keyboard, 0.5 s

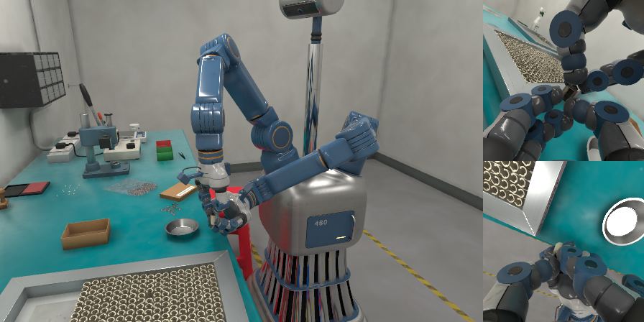R -72 364 735, 3 100 -4, -57 5 82, 35, tips 0 -15 112, 15 2 116, -15 83 108. L -70 409 735, -58 5 -81, -68 -58 45, 0, tips 0 12 109, 16 -9 112, -16 0 106. Camera 486, 0 32 95, 100 1 0

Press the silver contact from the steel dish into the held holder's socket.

R> d5 r12 x1
